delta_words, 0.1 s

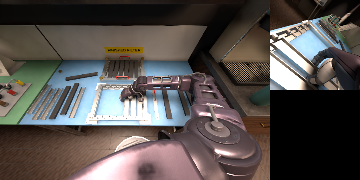R -58 553 289, -1 100 2, -100 -1 1, 32, tips 13 17 104, 20 62 105, 6 62 106, -9 36 47, -18 35 43. Base. Head -20 56. Camera 575, 0 83 56, 100 0 0

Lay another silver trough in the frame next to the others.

R right 0 open 3t500497500i500500500m500501500r500500500l500500500 B500500500 E501500
